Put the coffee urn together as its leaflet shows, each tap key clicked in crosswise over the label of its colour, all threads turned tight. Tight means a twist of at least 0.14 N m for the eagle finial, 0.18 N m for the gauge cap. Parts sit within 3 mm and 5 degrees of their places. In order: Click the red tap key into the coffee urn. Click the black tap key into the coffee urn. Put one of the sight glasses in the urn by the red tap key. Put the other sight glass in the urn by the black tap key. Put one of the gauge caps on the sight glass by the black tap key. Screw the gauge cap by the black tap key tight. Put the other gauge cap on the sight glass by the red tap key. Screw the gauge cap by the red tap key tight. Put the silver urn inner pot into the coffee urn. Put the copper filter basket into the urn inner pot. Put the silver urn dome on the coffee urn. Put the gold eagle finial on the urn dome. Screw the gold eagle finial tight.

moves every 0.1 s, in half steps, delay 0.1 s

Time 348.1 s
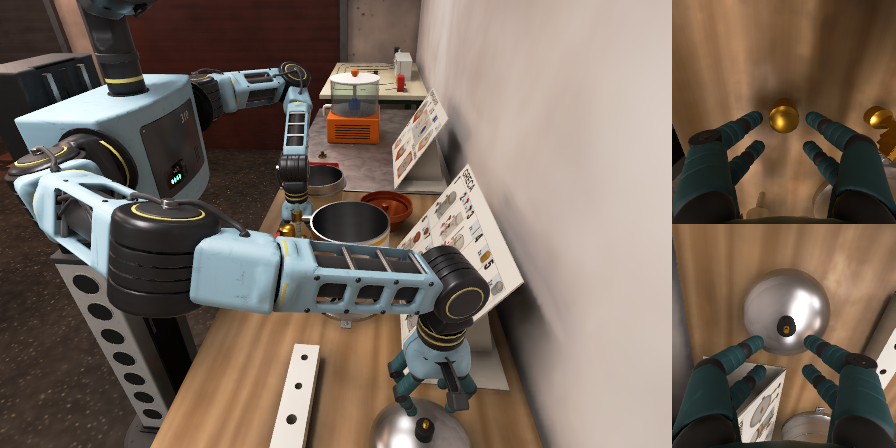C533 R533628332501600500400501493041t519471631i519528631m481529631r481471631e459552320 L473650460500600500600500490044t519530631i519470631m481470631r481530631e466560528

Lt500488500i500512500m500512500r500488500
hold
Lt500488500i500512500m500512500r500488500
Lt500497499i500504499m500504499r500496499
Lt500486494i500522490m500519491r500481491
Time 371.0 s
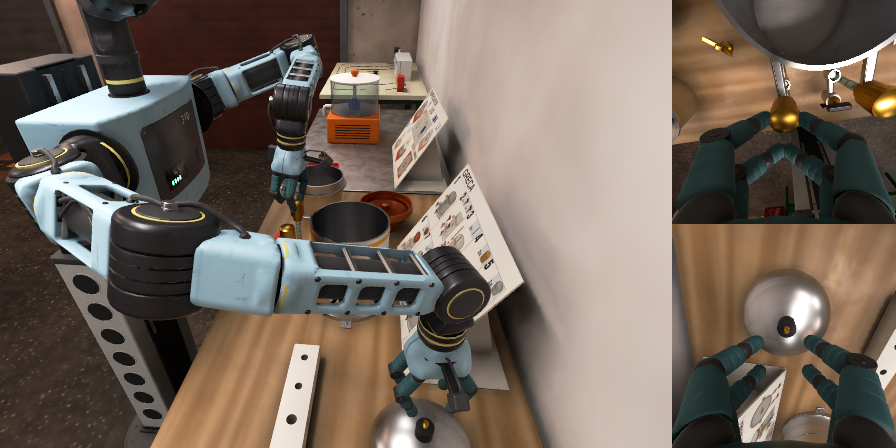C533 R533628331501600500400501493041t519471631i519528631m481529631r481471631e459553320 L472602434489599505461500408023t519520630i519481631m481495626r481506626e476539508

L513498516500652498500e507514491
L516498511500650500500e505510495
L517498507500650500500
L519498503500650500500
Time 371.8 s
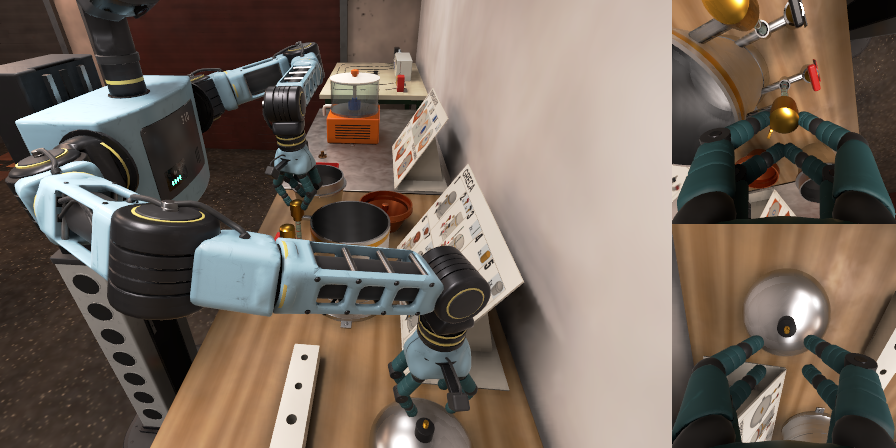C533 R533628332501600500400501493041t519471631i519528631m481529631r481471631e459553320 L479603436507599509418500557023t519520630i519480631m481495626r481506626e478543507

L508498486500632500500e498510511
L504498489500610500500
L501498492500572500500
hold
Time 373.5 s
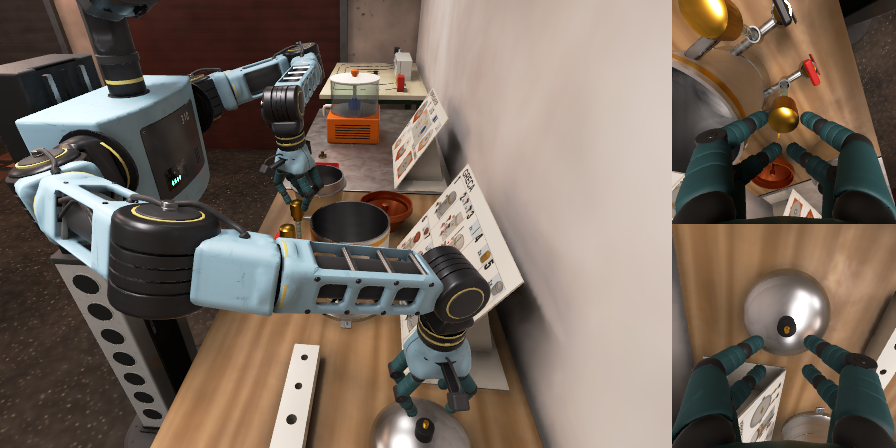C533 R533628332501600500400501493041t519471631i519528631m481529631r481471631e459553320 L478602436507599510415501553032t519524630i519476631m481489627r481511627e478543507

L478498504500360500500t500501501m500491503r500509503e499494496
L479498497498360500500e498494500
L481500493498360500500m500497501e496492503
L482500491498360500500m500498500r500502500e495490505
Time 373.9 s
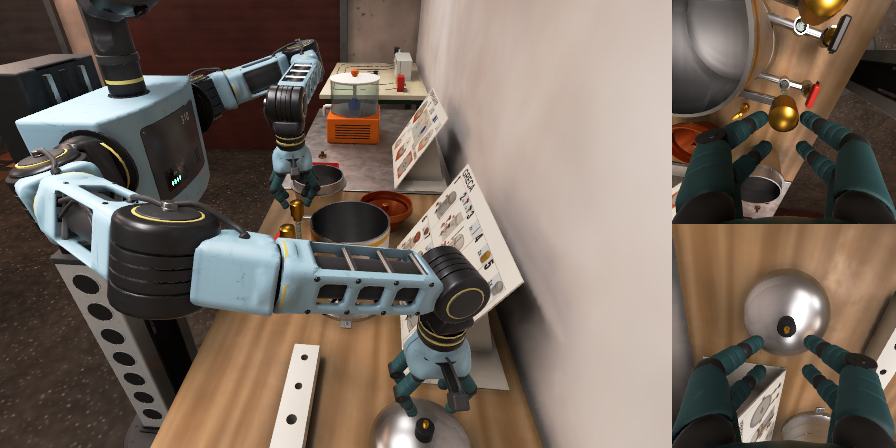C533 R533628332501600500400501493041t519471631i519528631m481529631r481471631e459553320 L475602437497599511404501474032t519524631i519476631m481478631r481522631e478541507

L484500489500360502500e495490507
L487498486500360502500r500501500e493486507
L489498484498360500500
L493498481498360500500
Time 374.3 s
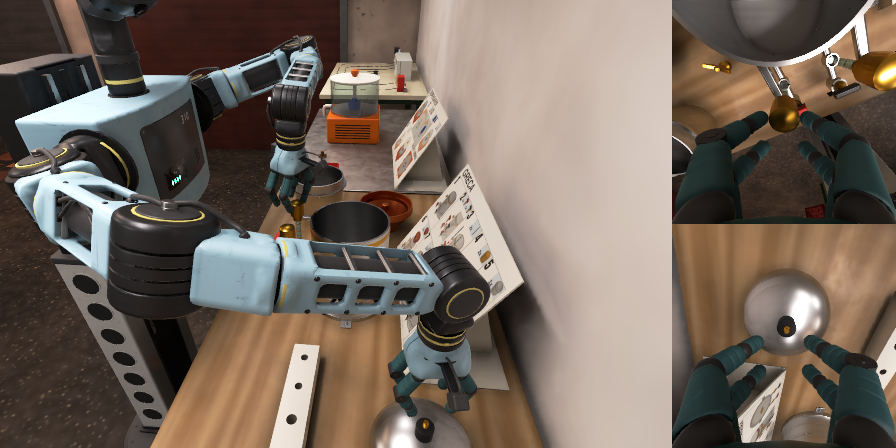C533 R533628332501600500400501493041t519471631i519528631m481529631r481471631e459553320 L472602435489599505454500411032t519524631i519476631m481476631r481524631e477539508

L499498482498360500500
L503500481498360500500
L507500485500360500500e491480506
L510500486500360502500e489472504
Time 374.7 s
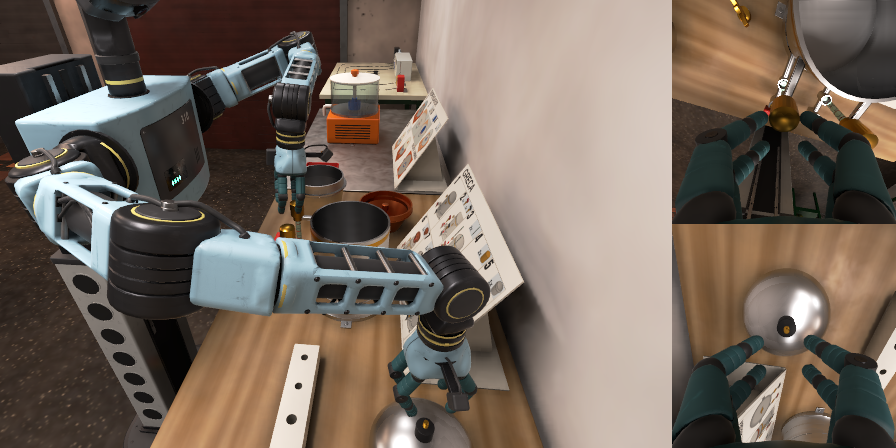C533 R533628332501600500400501493041t519471631i519528631m481529631r481471631e459553320 L472602431489599495534499406032t519524631i519476631m481476631r481524631e475537510

L512498488498360502500
L515498491498360500500
L515498495500360500500
L518498499500360500500
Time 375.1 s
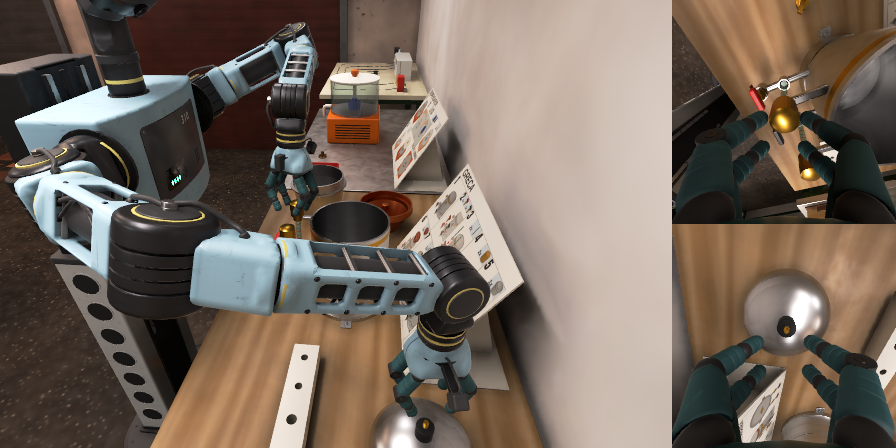C533 R533628332501600500400501493041t519471631i519528631m481529631r481471631e459553320 L474602429495599488592500461032t519524631i519476631m481476631r481524631e473532510

L519498503498360500500e488466488
L517500507498360500500e486462488
L514498510498360500500
L513498514500362502500
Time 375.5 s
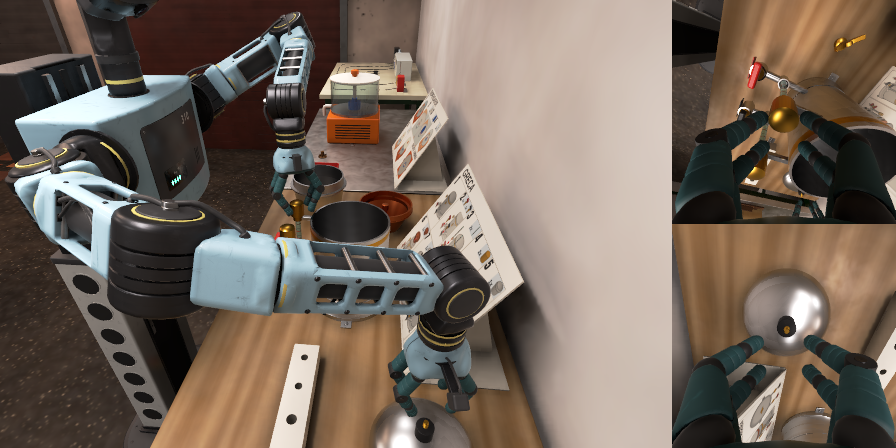C533 R533628332501600500400501493041t519471631i519528631m481529631r481471631e459553320 L478602429505599488591500541032t519524631i519476631m481476631r481524631e471527509

L509498515500374500500
L507500515500394500500
L502500510500430500500
hold
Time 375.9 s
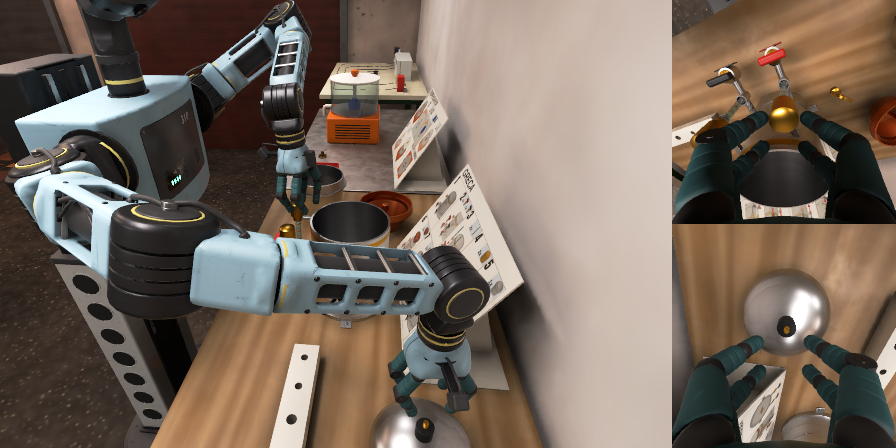C533 R533628332501600500400501493041t519471631i519528631m481529631r481471631e459553320 L480602431512599495539500592032t519524631i519476631m481476631r481524631e469521506

hold
hold
hold
Lt500494500i500506500m500505500r500495500
L500498500500504500500
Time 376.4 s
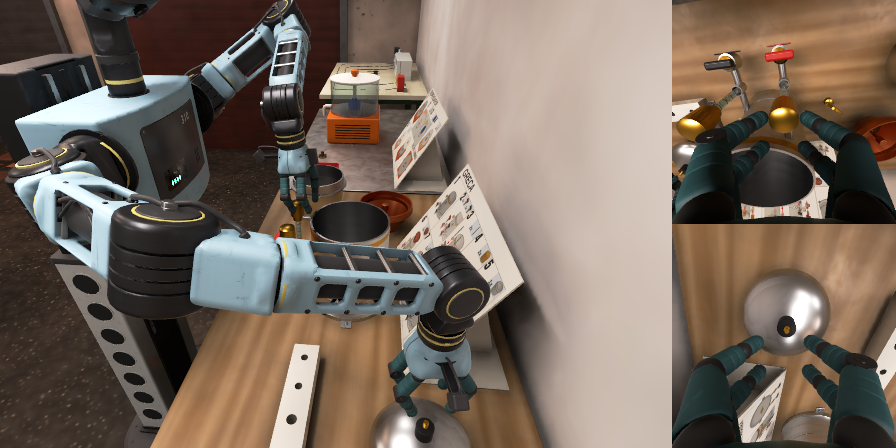C533 R533628332501600500400501493041t519471631i519528631m481529631r481471631e459553320 L481602432512599497524500597032t519524631i519476631m481476631r481524631e469520505

L500498498500510500500t500494500
L498498498500520500500t500498499i500502499
L497498494500540498500t500486495i500520493m500517494r500484494
L495500493500564498500t500476489i500535482m500531484r500469484e504512510
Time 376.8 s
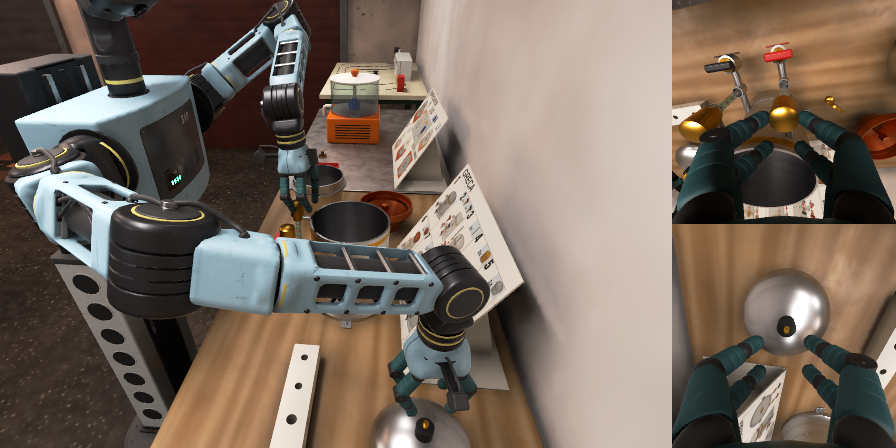C533 R533628332501600500400501493041t519471631i519528631m481529631r481471631e459553320 L481602431512599497529500596027t519521632i519478632m481480631r481520631e469521505

L490500490500594500500t500472486i500540476m500534479r500466479e506520513
L486498488500618500500t499476488i500536480m500519488r500481488
L482498489500632500500t499479491i500532484m500513493r500486493
L480498491500638500500t499481492i500530485m500511494r500489494
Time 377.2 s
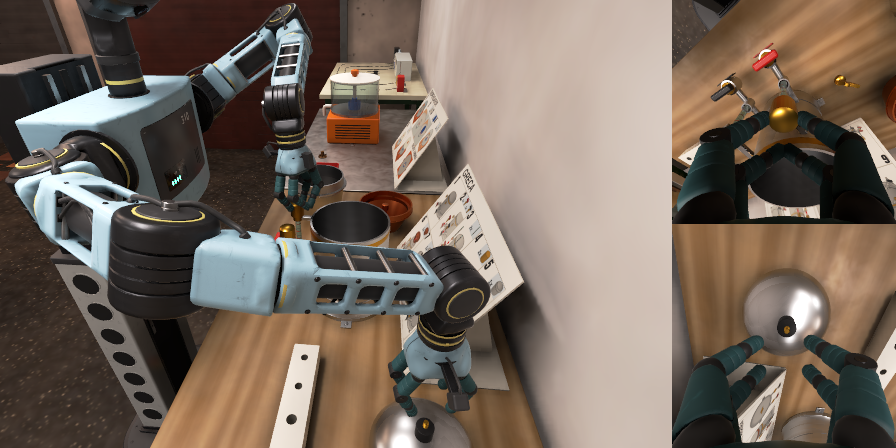C533 R533628332501600500400501493041t519471631i519528631m481529631r481471631e459553320 L480602430509599491570500571023t519519631i519480631m481495625r481505625e470524507

L479498496500638500500t500482493i500529487m500510495r500490495
L477498498500638500500i500528487m500510495e514532508
L478498504500638498500t500483493i500527487m500509495r500491495e511528504
L479498508500640498500i500527488r500491496
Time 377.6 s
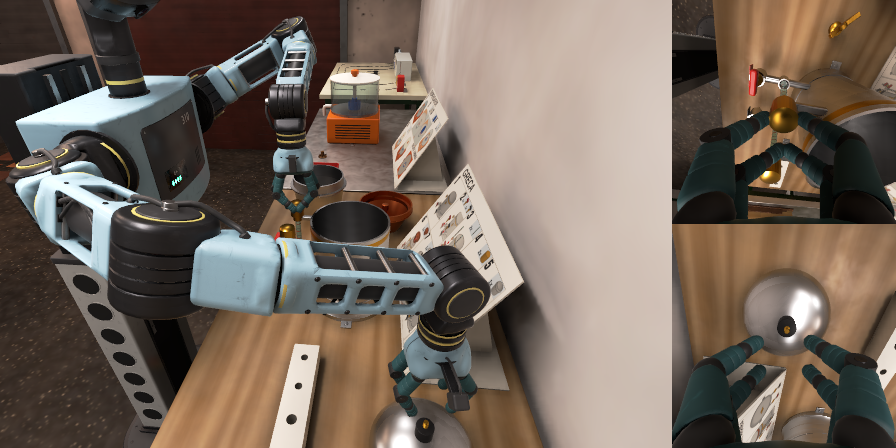C533 R533628332501600500400501493041t519471631i519528631m481529631r481471631e459553320 L476602428500599487600500499024t519519631i519480631m481495626r481506626e472531510

L480498512500640498500t500483494i500526488m500508496r500492496
L482498515500640500500
L485498517502640500500
L489498520500640498500e510520490
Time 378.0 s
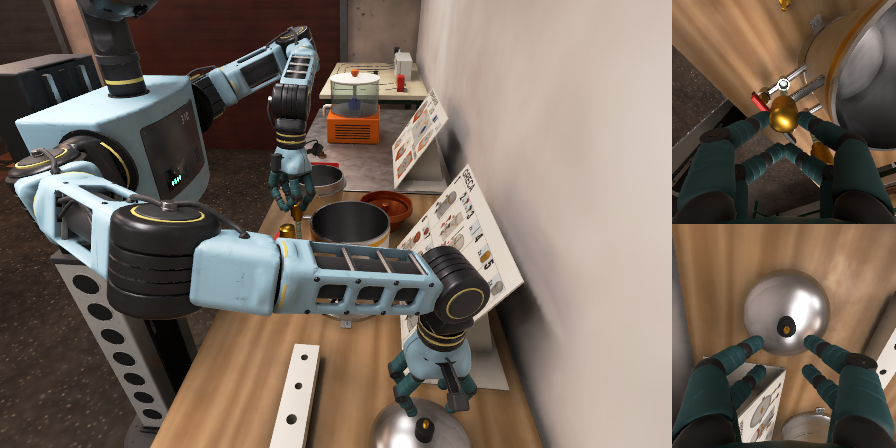C533 R533628331501600500400501493041t519471631i519528631m481529631r481471631e459553320 L473602430491599491567500426024t519520631i519480631m481494626r481506626e474535510

L494498521500640498500e508514490
L497498521500640498500e508512490
L501498520500640500500t500483494i500525489m500507496r500492496e508512490
L505498519500638500500
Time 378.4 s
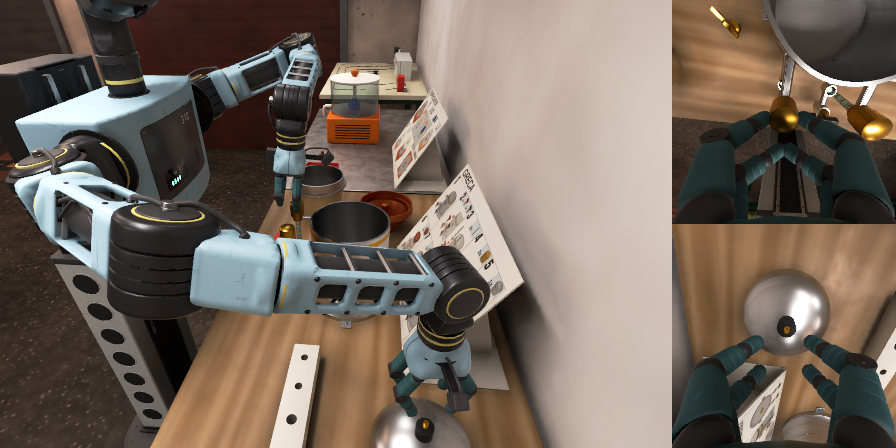C533 R533628332501600500400501493041t519471631i519528631m481529631r481471631e459553320 L472602433488599501492500400024t519520631i519480631m481494626r481506626e476538509

L509498519500638500500
L513498516500640498500
L514498512500640498500
L518498509500640498500e503506495
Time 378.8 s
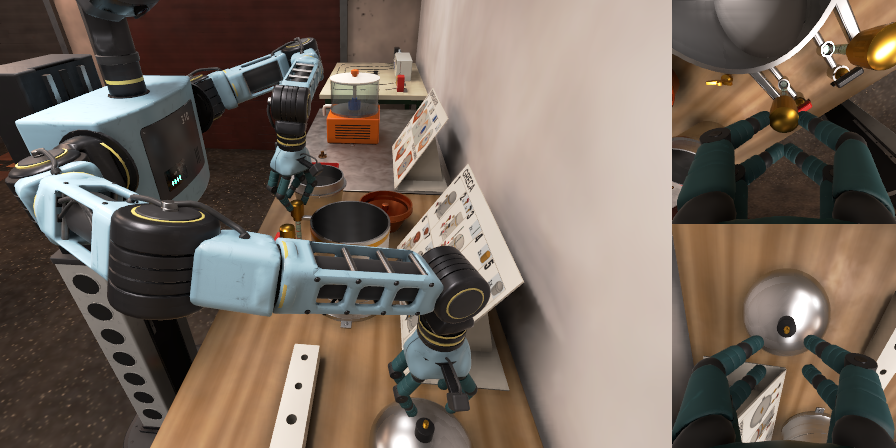C533 R533628332501600500400501493041t519471631i519528631m481529631r481471631e459553320 L473603436492599509422499438024t519520631i519480631m481494626r481506626e477541507

L519498505502638498500
L518498501502638498500
L517498495500640500500
L517498493500640500500
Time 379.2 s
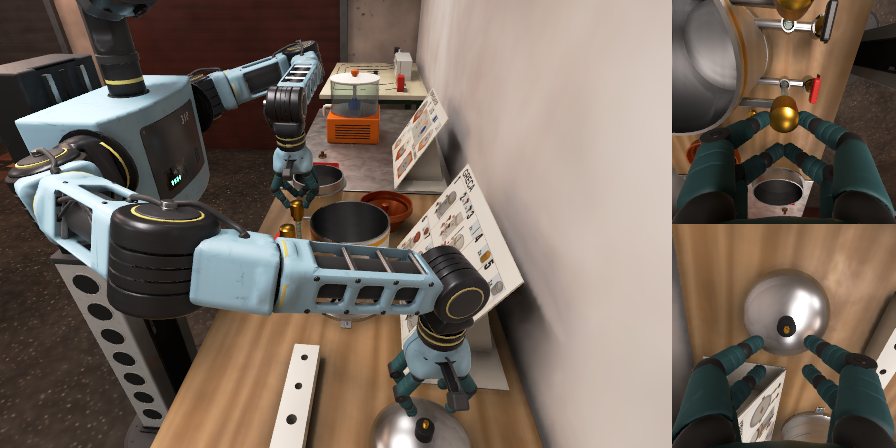C533 R533628332501600500400501493041t519471631i519528631m481529631r481471631e459553320 L477603437502599512401501515024t519520631i519480631m481494626r481506626e478542507

L514498489500640500500e499508506
L512498486500636498500e497504509
L507498485500624498500
L504498487500606500500
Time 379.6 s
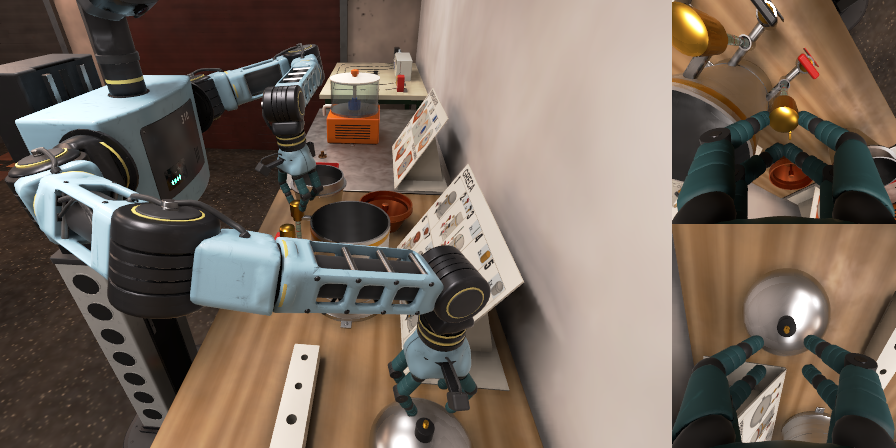C533 R533628332501600500400501493041t519471631i519528631m481529631r481471631e459553320 L480603435510599507443500582024t519520631i519480631m481494626r481506626e478544508

L501498492500570500500
hold
hold
hold
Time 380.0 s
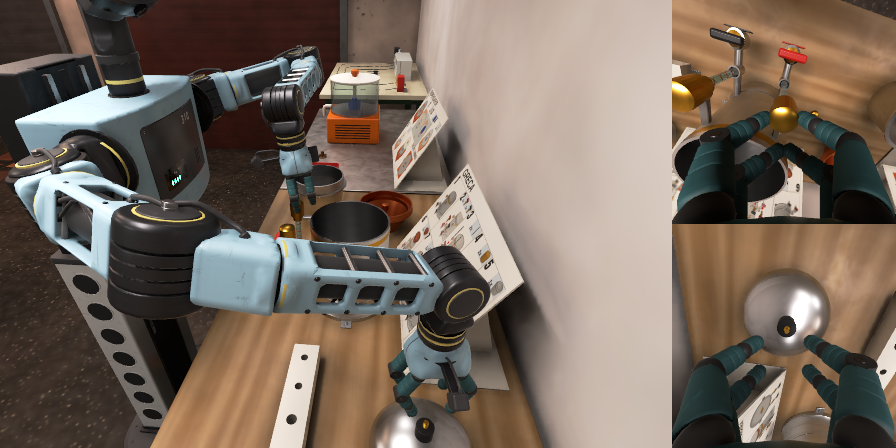C533 R533628332501600500400501493041t519471631i519528631m481529631r481471631e459553320 L481603433512599501488500599024t519520631i519480631m481494626r481506626e478545509

hold
L498498502500496500500t500488496i500519493m500505498r500495498
L498498502500488500500t500496499i500507498m500502499r500498499
L497498507500466500500t500501500i500499500m500499500r500501500
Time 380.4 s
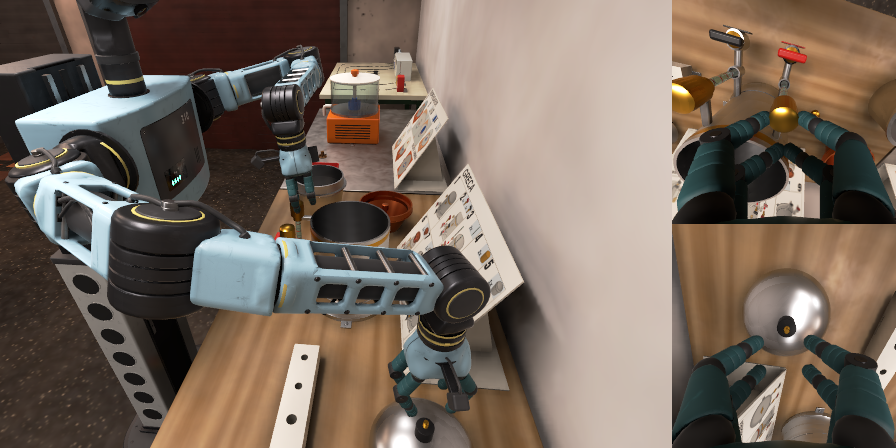C533 R533628332501600500400501493041t519471631i519528631m481529631r481471631e459553320 L481603433512599501488500599024t519520631i519479631m481494626r481506626e478545509

L495498509500440500500t500503500i500497500m500497500r500503500
L492498514500408500500t500504500i500496500m500496500r500505500
L489498516500382500500m500496500r500504500e501486494
L486500515500368500500m500494501r500506501
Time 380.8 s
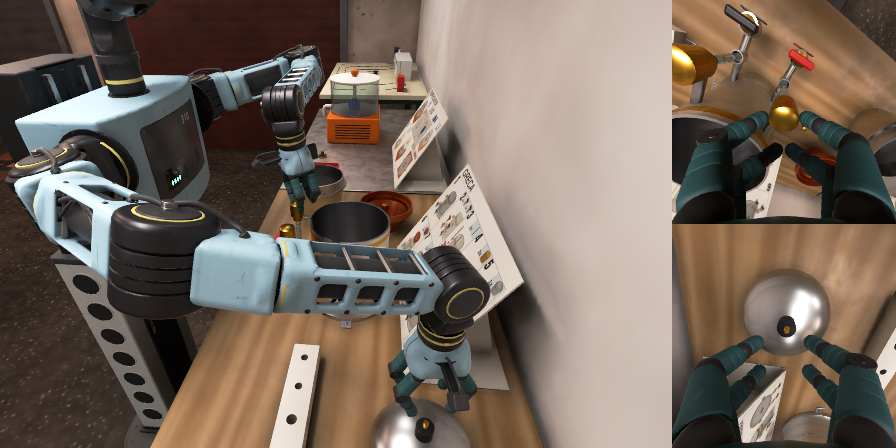C533 R533628332501600500400501493041t519471631i519528631m481529631r481471631e459553320 L480602435511599506452500588032t519524631i519476631m481491626r481510626e478545508

L482500513500362500500t499500500i500500499m500491503r500509503
L481500509500360500500m500490504r500510504
L479498508498360500500i500501500m500491503r500509503
L478498504498360500500m500493502r500506502e496488501
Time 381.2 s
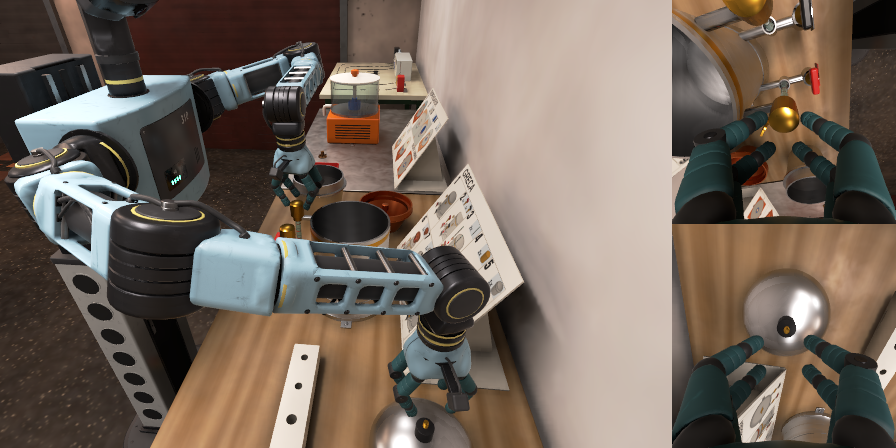C533 R533628332501600500400501493041t519471631i519528631m481529631r481471631e459553320 L477602437503599512403500526033t518525631i519475631m481482629r481519629e478543507

L478500500500360500500r500504501
L479500496500360500500m500497501
L482500491500360500500
L486498488498360500500r500501500
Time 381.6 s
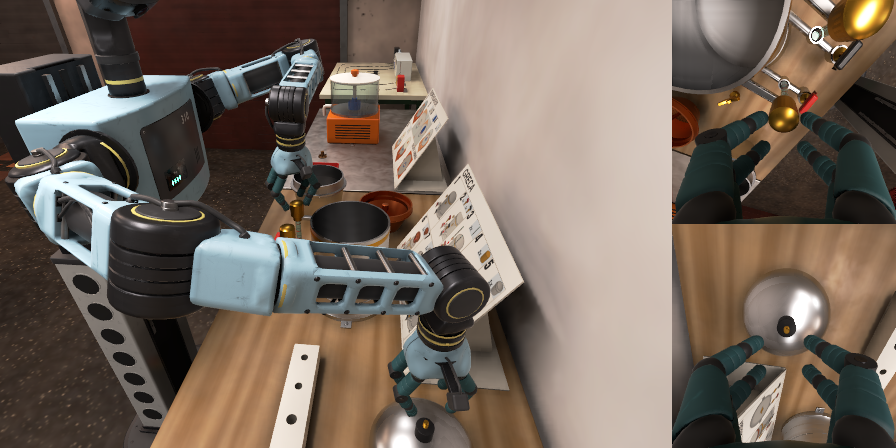C533 R533628332501600500400501493041t519471631i519528631m481529631r481471631e459553320 L474602436494599510415500447033t518525631i519476631m481476631r481523631e478541507

L487498486498360500500e493488507
L489498484498360500500e491484508
L493500481500360502500e493484505
L497500480500360502500e491482508
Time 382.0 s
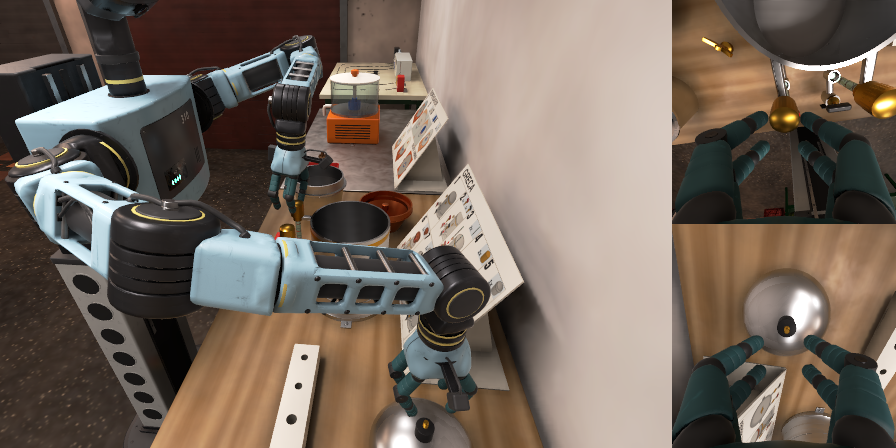C533 R533628332501600500400501493041t519471631i519528631m481529631r481471631e459553320 L472602433489599502482500402033t518525631i519476631m481476631r481524631e476539508

L503500481500360502500
L507498485500360500500
L510498486498360500500
L512498490498360500500
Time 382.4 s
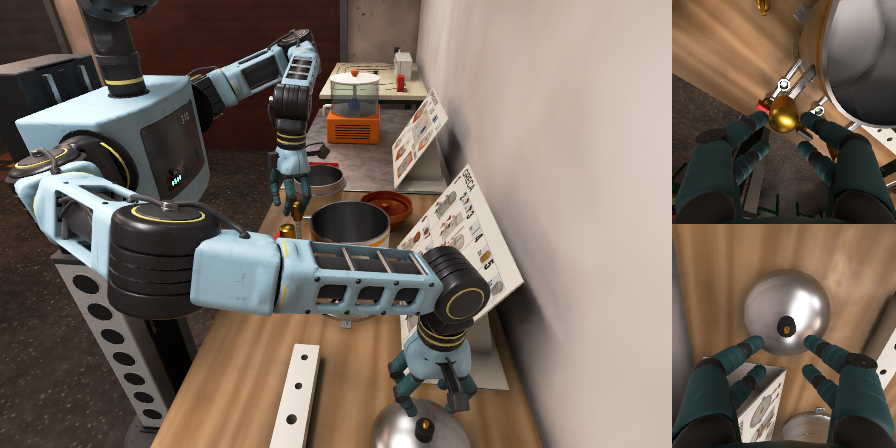C533 R533628332501600500400501493041t519471631i519528631m481529631r481471631e459553320 L473602430490599493560500420033t518525631i519476631m481476631r481524631e475536509

L515498491498360500500e488472500
L517498495500360500500e487464496
L518498497500360500500
L517500503500360500500
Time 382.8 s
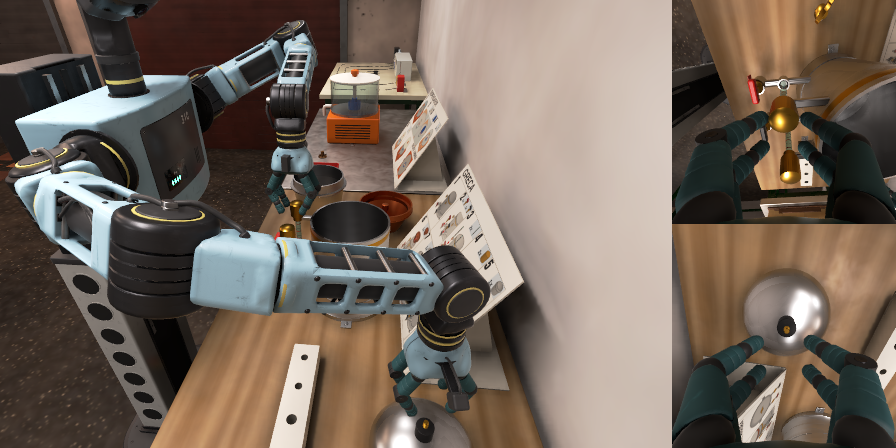C533 R533628332501600500400501493041t519471631i519528631m481529631r481471631e459553320 L476602428499599488599500489033t518525631i519476631m481476631r481524631e473532510

L515500507500360500500
L516498511498360500500
L513498514498364500500e487464482
L511498514500376500500
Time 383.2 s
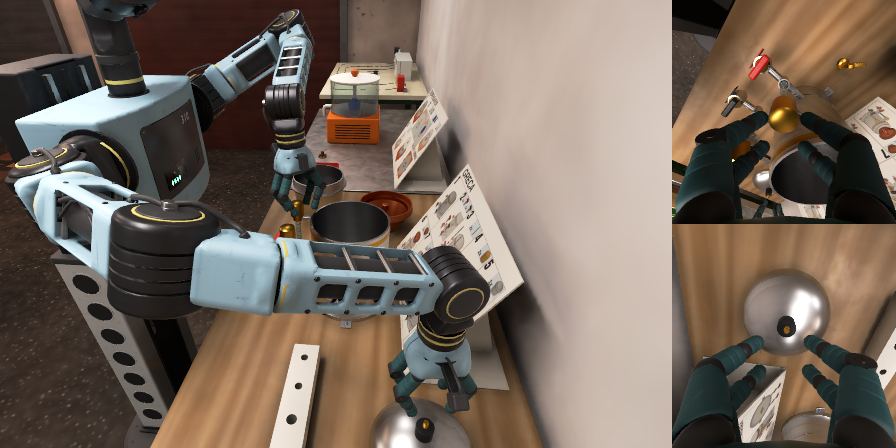C533 R533628332501600500400501493041t519471631i519528631m481529631r481471631e459553320 L479602429508599490576500566033t518525631i519476631m481476631r481524631e471526508

L506500513500394500500
L502500510500430500500
hold
L498500502500488500500
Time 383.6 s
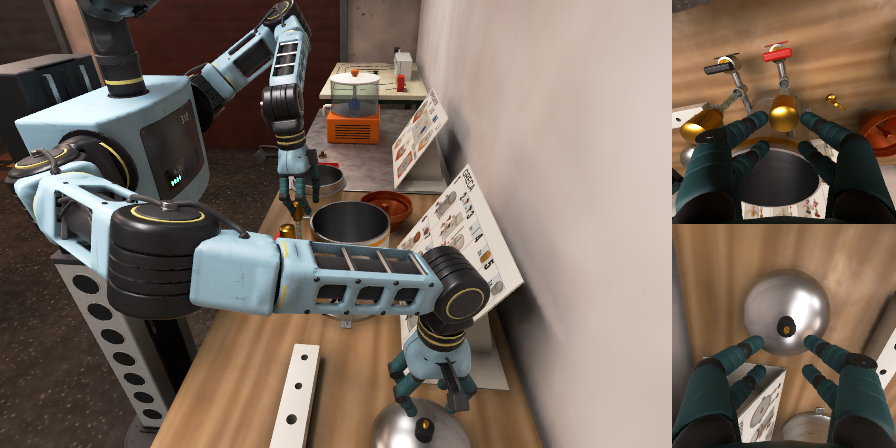C533 R533628331501600500400501493041t519471631i519528631m481529631r481471631e459553320 L481602431512599496528500596033t518525631i519476631m481476631r481524631e469521505

hold
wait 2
L498498502
Lt500494500i500506500m500506500r500495500
L496498503500502500500t500496499i500505499m500505499r500496499
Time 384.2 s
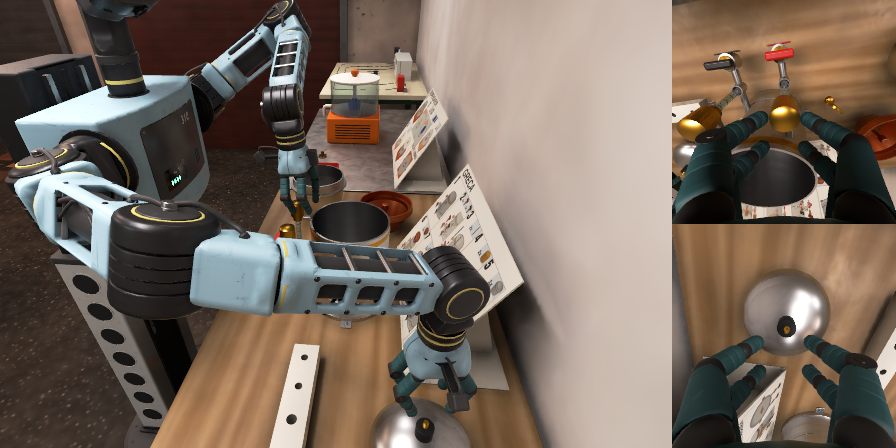C533 R533628332501600500400501493041t519471631i519528631m481529631r481471631e459553320 L481602431512599497526500597033t518525631i519476631m481476631r481524631e469521505

L496498503500504500500t500487496i500521493m500521493r500480494
L496498501500510500500t500476489i500536480m500535481r500466482
L496498499500520500500t500469483i500545469m500540471r500460472
L495498497500540500500m500527480r500472480
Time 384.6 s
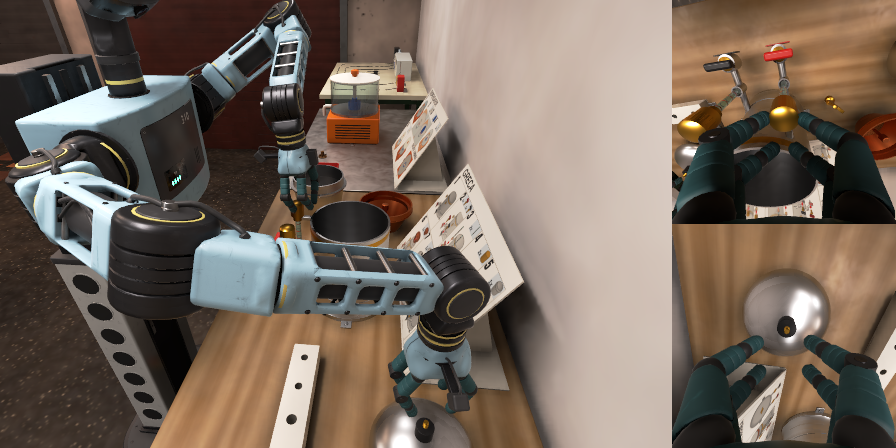C533 R533628331501600500400501493041t519471631i519528631m481529631r481471631e459553320 L481602431512599497528500596025t518520630i519479631m481494626r481507626e469521505

L493498493500564500500t501469484i500546468m500527480r500472480
L488496490500598500500
L484496489500624500500
L480496491500642500500e511536518
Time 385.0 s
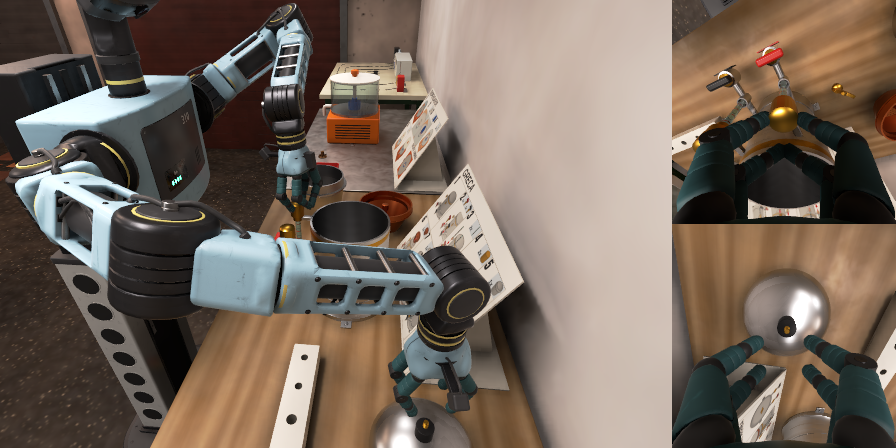C533 R533628332501600500400501493041t519471631i519528631m481529631r481471631e459553320 L480603430510599493558500582023t519519630i519480631m481496625r481505625e470524507

L477496494500650500500e511532514
L475496498500652500500
L474496504500652500500
L475496508500652500500
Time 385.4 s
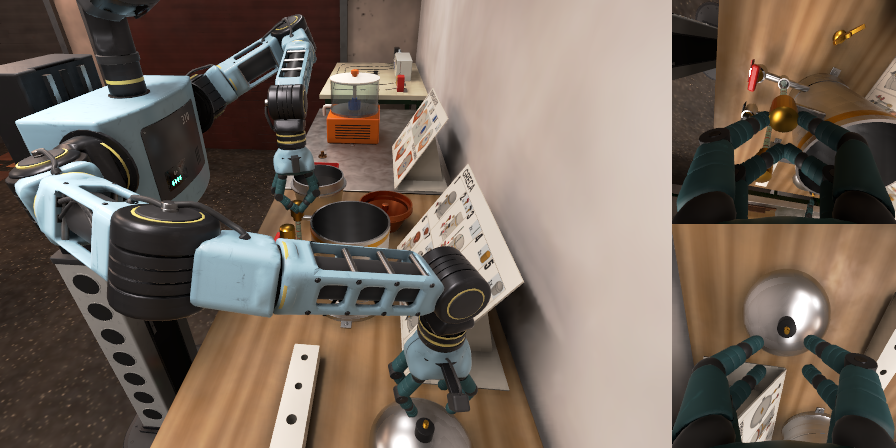C533 R533628331501600500400501493041t519471631i519528631m481529631r481471631e459553320 L477603428501599487599500511023t519519630i519480631m481496625r481505625e472530509

L478496514500652498500
L481496518500652498500
L485496521500650498500e511522494
L490496524502650498500e510518490
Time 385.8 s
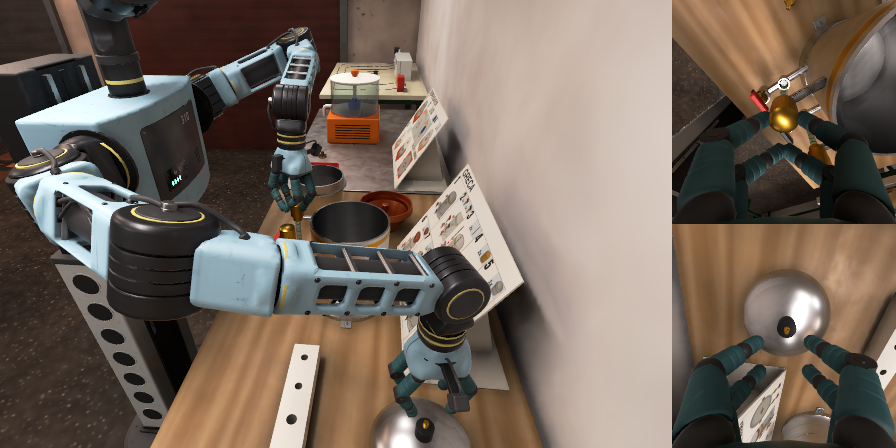C533 R533628331501600500400501493041t519471631i519528631m481529631r481471631e459553320 L473603429491599491571500429023t519519630i519480631m481496625r481505625e474536510

L494496523502648498500e510514490
L498498523500634498500e508514490
L501496520500616500500
L503496518500602500500
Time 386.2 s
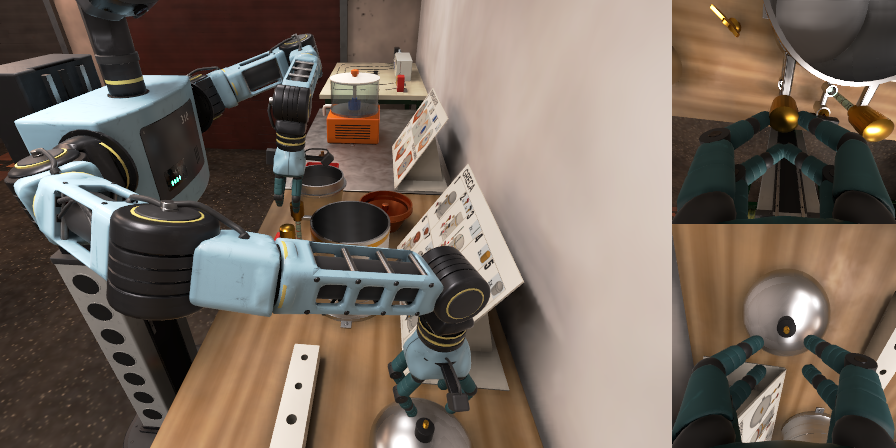C533 R533628331501600500400501493041t519471631i519528631m481529631r481471631e459553320 L472603433488599501493500400023t520519630i519480631m481496625r481505625e476539509

L505496515500596498500
L506496513500594498500
L508496513500594498500
L510496510500596500500t498469484i501545468m500528479e503504495
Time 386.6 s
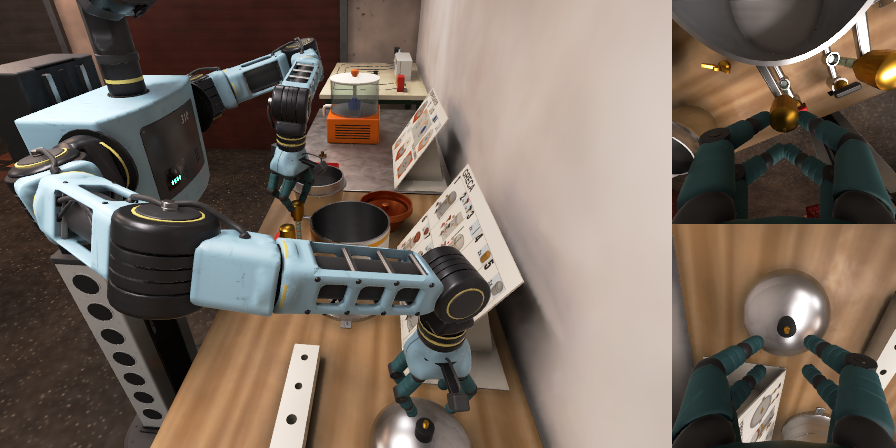C533 R533628331501600500400501493041t519471631i519528631m481529631r481471631e459553320 L473603436490599507439500421023t520520630i519481631m481496625r481505625e477541508

L512496508500596500500i501545468e502502500
L511496506498596500500i502545468e501504496
L511496506498596498500i502545468r500472479e500504500
L511496504498596498500t500469484i502545468
